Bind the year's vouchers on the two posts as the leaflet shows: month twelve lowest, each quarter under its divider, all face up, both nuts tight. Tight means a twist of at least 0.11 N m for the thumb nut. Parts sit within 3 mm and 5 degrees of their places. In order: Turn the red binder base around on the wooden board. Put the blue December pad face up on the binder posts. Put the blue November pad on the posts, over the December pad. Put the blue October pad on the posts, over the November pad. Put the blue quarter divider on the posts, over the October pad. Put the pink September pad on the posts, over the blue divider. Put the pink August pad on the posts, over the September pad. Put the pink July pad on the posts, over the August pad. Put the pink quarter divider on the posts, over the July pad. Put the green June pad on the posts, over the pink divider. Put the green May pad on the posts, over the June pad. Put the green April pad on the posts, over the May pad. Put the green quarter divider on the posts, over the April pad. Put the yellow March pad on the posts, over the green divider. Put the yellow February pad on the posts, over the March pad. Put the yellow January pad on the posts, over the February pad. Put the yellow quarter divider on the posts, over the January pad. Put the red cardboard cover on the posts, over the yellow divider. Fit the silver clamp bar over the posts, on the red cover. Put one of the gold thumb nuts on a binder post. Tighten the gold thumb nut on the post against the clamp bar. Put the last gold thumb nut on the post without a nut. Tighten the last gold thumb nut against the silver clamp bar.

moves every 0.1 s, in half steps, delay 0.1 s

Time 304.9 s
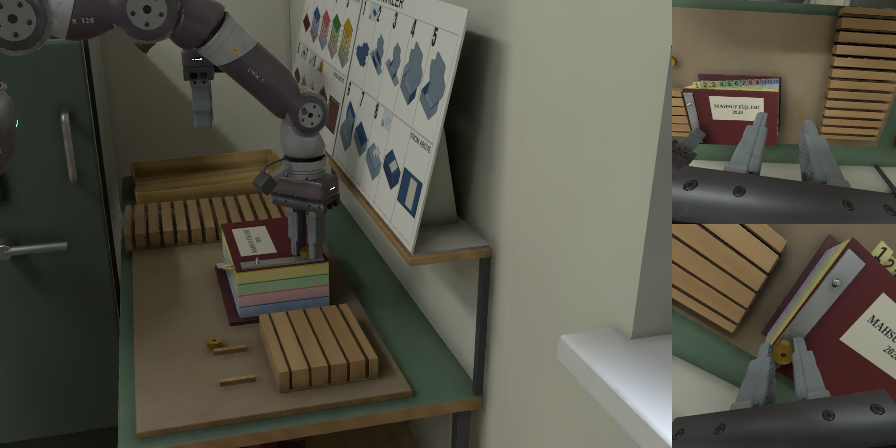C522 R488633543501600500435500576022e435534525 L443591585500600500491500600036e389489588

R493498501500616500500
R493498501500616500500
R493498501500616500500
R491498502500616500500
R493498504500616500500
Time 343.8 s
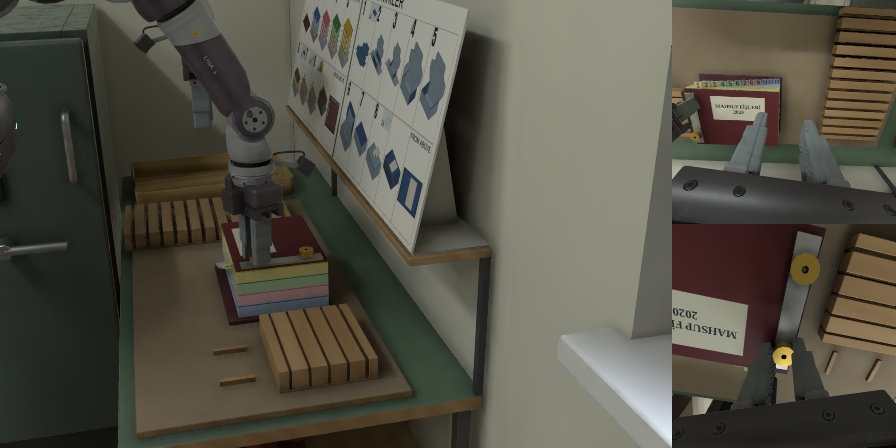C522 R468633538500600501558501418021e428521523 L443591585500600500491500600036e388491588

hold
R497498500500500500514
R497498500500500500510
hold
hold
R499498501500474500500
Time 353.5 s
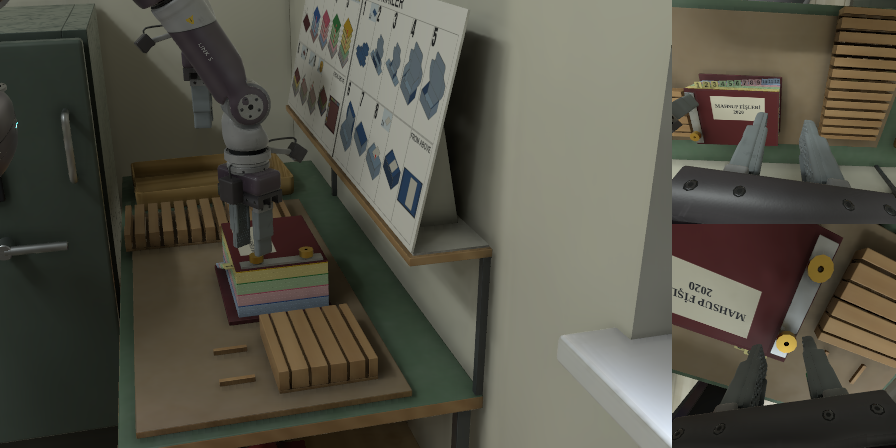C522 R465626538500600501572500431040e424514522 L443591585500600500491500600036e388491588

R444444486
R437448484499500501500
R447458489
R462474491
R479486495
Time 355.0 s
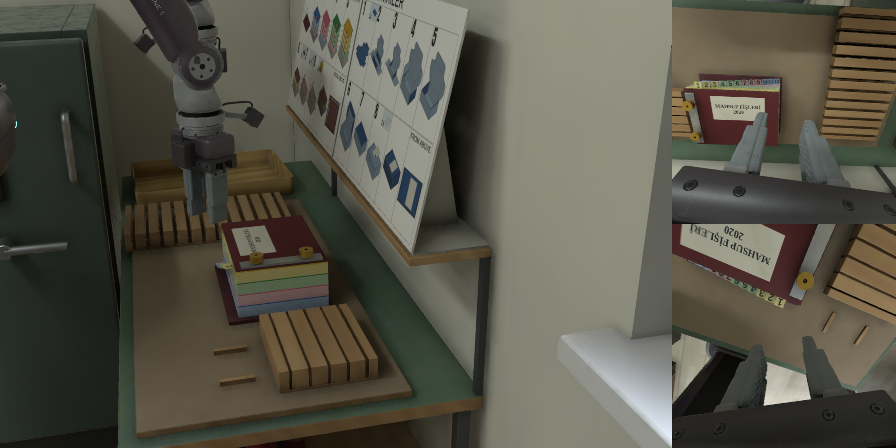C522 R451614534500600500572500431040e413499520 L443591585500600500491500600036e388491588

done
